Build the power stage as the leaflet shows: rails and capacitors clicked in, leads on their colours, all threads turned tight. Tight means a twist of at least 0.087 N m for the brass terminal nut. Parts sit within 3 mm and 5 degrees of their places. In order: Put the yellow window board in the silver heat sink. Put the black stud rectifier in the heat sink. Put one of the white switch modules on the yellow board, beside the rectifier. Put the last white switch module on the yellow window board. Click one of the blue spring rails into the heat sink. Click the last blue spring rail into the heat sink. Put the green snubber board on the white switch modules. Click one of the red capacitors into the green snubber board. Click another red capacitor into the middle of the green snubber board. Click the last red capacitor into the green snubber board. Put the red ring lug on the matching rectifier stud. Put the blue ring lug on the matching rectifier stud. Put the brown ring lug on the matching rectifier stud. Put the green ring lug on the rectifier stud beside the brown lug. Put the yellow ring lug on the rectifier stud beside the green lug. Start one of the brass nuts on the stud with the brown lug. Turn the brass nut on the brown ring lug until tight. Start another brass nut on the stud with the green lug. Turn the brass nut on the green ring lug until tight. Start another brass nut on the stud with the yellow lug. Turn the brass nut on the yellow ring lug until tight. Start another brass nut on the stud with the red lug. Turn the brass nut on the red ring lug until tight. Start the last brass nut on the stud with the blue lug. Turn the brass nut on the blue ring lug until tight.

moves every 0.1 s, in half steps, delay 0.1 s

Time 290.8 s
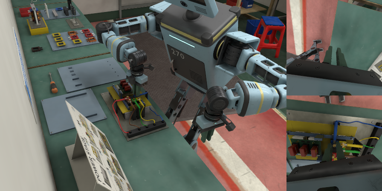C537 R497703518499600498584500446014e452645581 L571693429500600500409500459015e648633436

R500498500501384502500
R500500500500392500500
R500500500500432500500
R500500500500474500500
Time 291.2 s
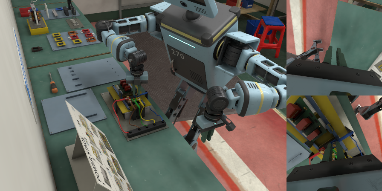C537 R497703518499600498598501518014e452643581 L571692429500600500409500459015e648633436

hold
hold
R500500500500550500486
R500500500500600500500e500504500
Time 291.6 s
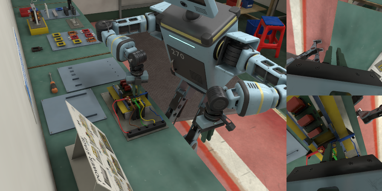C537 R497703518499600498600501493010e452643580 L571692429500600500409500459015e648633436

R500500500500618500500
R500500500499618498500
R500500500499620498500e501510502
R500500500499618498500
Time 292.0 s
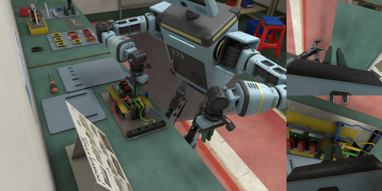C537 R497703518499600499566500425009e452645581 L571693429500600500409500459015e648633436

R500500500499618498500
R500500500499618498500
R500500500499618498500e500508500
R500500500500618500500
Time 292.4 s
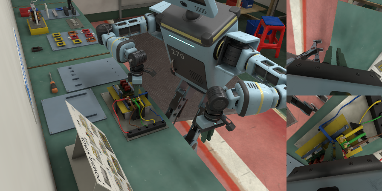C537 R497703518499600499483499401009e452648581 L571693429500600500409500459015e648634436

R500500500500620500500
R500500500499618498500
R500500500497618499500e501512504
R500500500499618498500
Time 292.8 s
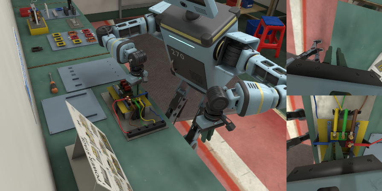C537 R497703518499600499412498452009e452651581 L571692429500600500409500459015e648634436

R500500500499618498500
R501500502499618498500e503512501
R501500502499618498500
R501500502499620498500
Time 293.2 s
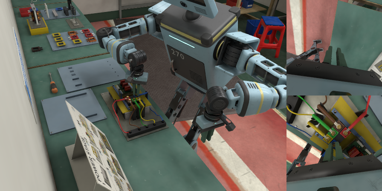C537 R497703518499600499408500538009e453654581 L571693429500600500409500459015e648634436

R500500500499618498500
R500500500499618498500e504514501
R500500500499618498500
R500500500499618498500
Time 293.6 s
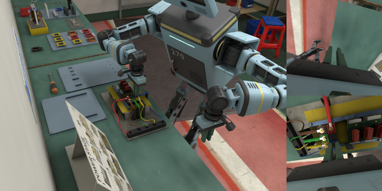C537 R497703518499600499473501596009e454658582 L571692429500600500409500459015e648633436

R502500499499616498500
R502500499499610498500e504516501
R500500500498568501500
R500500500498524501500
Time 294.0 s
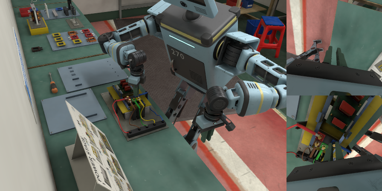C537 R497703518499600499544501590009e455661582 L571693429500600500409500459015e648634436

R500500500500504500500
hold
R500500500500492500510
R500500500500450500505
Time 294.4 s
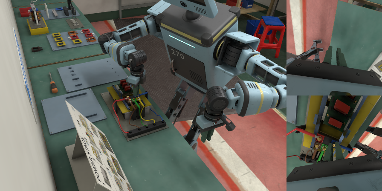C537 R497703518499600499539501592019e455661582 L571693429500600500409500459015e648634436

R500500500500406500500
R500500500501386502500
R500500500501380502500e493476498
R502500499502380499500
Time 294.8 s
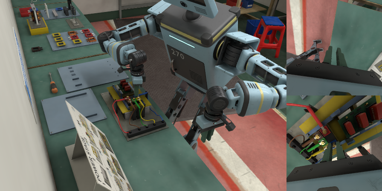C537 R497703518499600499466501594014e454657582 L571693429500600500409500459015e648634436

R500500500500384500500
R500500500501384502500
R500500500501382502500e497478497
R500500500501382502500
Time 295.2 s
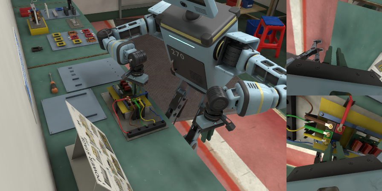C537 R497703518499600499403499522014e453654581 L571692429500600500409500459015e648634436

R498500501501380502500
R501500502502382499500
R500500500503382501500
R500500500501382502500e497480497
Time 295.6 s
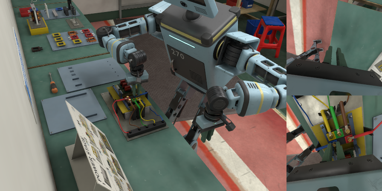C537 R497704518499600499415499447014e453651581 L571693429500600500409500459015e648633436

R500500500500380500500
R500500500500380500500
R500500500501382502500
R500500500501382502500e499484498
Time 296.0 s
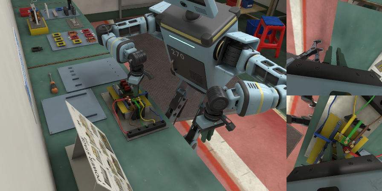C537 R497704518499600499488499401014e452648581 L571692429500600500409500459015e648634436

R500498500501380502500
R500498500500382500500
R500502500500384500500
R500500500501382502500e497486499
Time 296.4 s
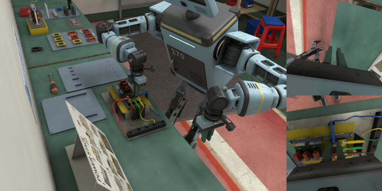C537 R497703518499600499570499429014e452645581 L571693429500600500409500459015e648633436

R500500500501382502500
R500500500501382502500
R500500500500388500500
R500500500500430500500
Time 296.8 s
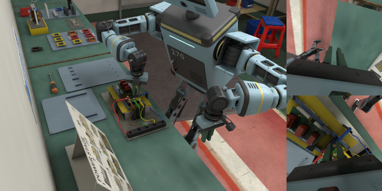C537 R497703518499600499600501508014e452643580 L571692429500600500409500459015e648634436

R500500500500476500500
hold
R500498500500500500500
hold
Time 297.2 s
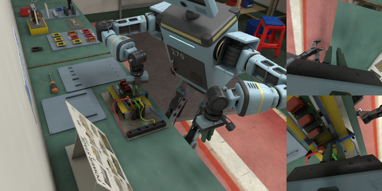C537 R497703518499600499598501519014e452643580 L571693429500600500409500459015e648634436

R500500500500508500486e501494497
R500502500500550500500e500498500
R500500500499594498500
R500500500499614498500
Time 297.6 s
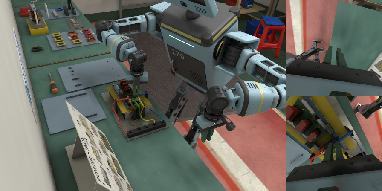C537 R497703518499600499598501483009e452643580 L571693429500600500409500459015e648633436

R500500500500618500500e500508500
R500500500500618500500
R500500500499618498500
R500500500499618498500
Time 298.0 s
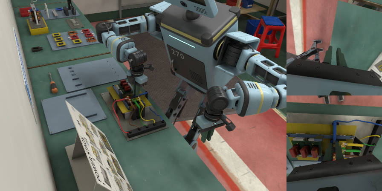C537 R497703518499600499548499412009e452646581 L571693429500600500409500459015e648633436

R500500500499620498500e501508502
R500500500499620498500
R500500500499618498500
R500500500499618498500
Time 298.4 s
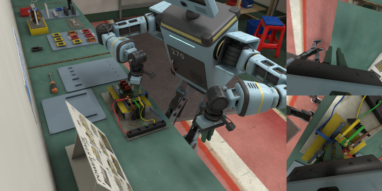C537 R497703518499600499461499408009e452648581 L571693429500600500409500459015e648633436

R500500500500618500500e499510503
R500500500500618500500
R501500502500618500500
R501500502497618499500
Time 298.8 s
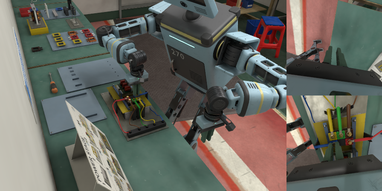C537 R497703518499600499401499483009e453652581 L571693429500600500409500459015e648634436

R501500502497618499500e501512504
R501500502499618498500
R501500502499618498500
R501500502499618498500
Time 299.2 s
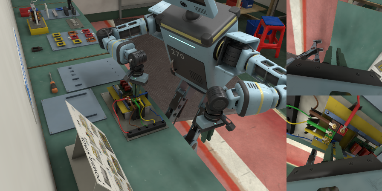C537 R497704518499600498418500558009e453655582 L571693429500600500409500459015e648634436

R501500502499618498500e504514501
R502500499499618498500
R502500499499616498500
R502500499499618498500e504518501
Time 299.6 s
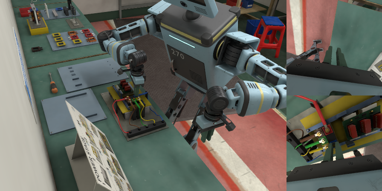C537 R497704518499600499494501600009e454659581 L571693429500600500409500459015e648633436

R502500499497610499500
R502500499497568499500
hold
R500500500499504498500
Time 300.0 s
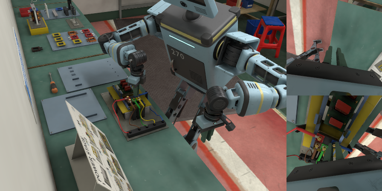C537 R497704518499600499545502589009e455661582 L571693429500600500409500459015e648634436

hold
R500500500500492500510
R500500500500450500505
R500500500500406500500e494480500
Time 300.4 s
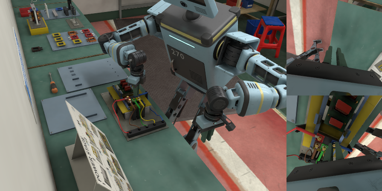C537 R497704518499600499531501595009e455661582 L571693429500600500409500459015e648634436

R500500500501384502500
R500500500501382502500
R502500499501382502500
R500500500500382500500e496478499
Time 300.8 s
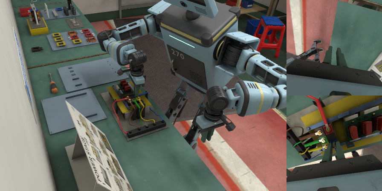C537 R497704518499600499446500584014e454657581 L571693429500600500409500459015e648634436

R500500500500382500500
R500500500501382502500
R501500502501382502500
R500500500501380502500
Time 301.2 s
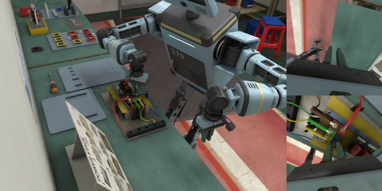C537 R497704518499600499401499511014e453653581 L571693429500600500409500459015e648633436

R500500500501382502500e497480497
R500500500503382501500
R500498500503382501500
R500500500500384500500
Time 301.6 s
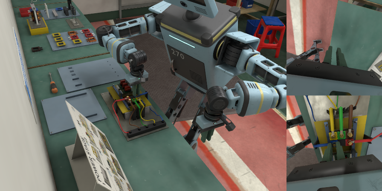C537 R497704518499600499438499421014e452650581 L571693429500600500409500459015e648633436

R500500500500382500500e498484501
R498500501501382502500
R500500500501382502500
R500500500501382502500
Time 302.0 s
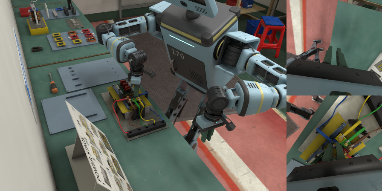C537 R497704518499600499511499401014e452647581 L571693429500600500409500459015e648633436

R500498500500380500500e497484499
R500500500500380500500
R500500500501382502500
R500500500501382502500
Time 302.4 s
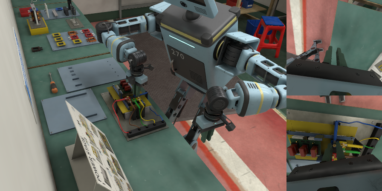C537 R497703518499600499584500447014e452644580 L571692429500600500409500459015e648634436

R500502500501384502500e499486498
R500500500500392500500
R500498500500430500500
R500500500500474500500
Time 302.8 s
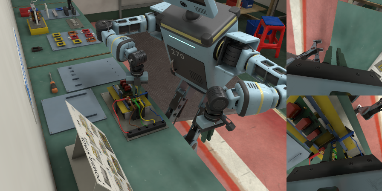C537 R497704518499600498598501518014e452642580 L571693429500600500409500459015e648634436

hold
hold
R500500500500550500486
R500500500499600498500
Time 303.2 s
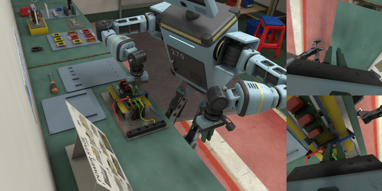C537 R497704518499600498600501505013e452642580 L571692429500600500409500459015e648634436

R500500500499618498500e501508502
R500500500499618498500
R500500500500618500500
R500500500499618498500e500510500
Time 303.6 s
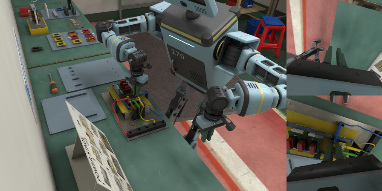C537 R497704518499600499567500426010e452645580 L571693429500600500409500459015e648633436

R500500500499620498500
R500500500499618498500
R500500500499618498500
R500500500499618498500e503510501
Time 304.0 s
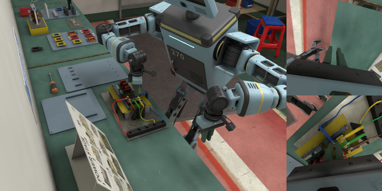C537 R497704518499600499484499401010e452648581 L571692429500600500409500459015e648634436

R500500500498618501500
R500500500498618501500
R500500500499618498500e501512502
R500500500499618498500
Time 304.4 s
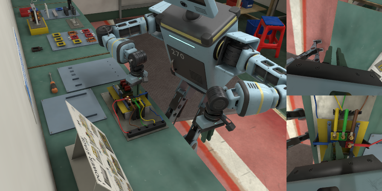C537 R497704518499600499413498451010e452650581 L571693429500600500409500459015e648634436

R501500502499618498500
R501500502499616498500
R500500500499618498500e503514501
R500500500499616498500
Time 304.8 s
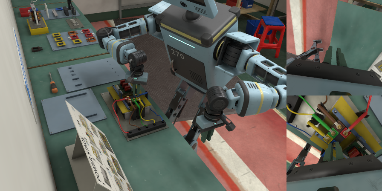C537 R497704518499600499407500537010e453654581 L571693429500600500409500459015e648634436

R500500500499602498500
R500500500500580500500
R500500500500548500500
hold
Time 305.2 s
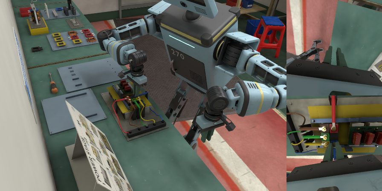C537 R497704518499600499444500583010e454657581 L571693429500600500409500459015e648634436

hold
hold
R500500500500524500500e499498503
R500500500499546498500
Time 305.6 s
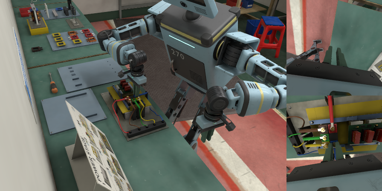C537 R497704518499600499455500589010e454657581 L571692429500600500409500459015e648634436

R500500500499554498500
R500500500500556500500
R500500500498556501500
R500500500497554499500
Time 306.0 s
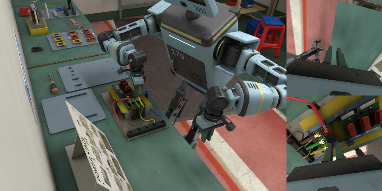C537 R497704518499600499489501599010e454659582 L571693429500600500409500459015e648633436

R500500500499542498500
R500500500500526500500e500498500
R500500500500518500500
R500500500500518500500
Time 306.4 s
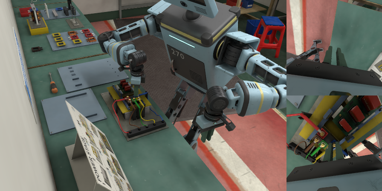C537 R497704518499600499513501599010e455659582 L571692429500600500409500459015e648633436

R500500500500518500500
R502500499500520500500
R502500499498534501500
R500502500497544499500
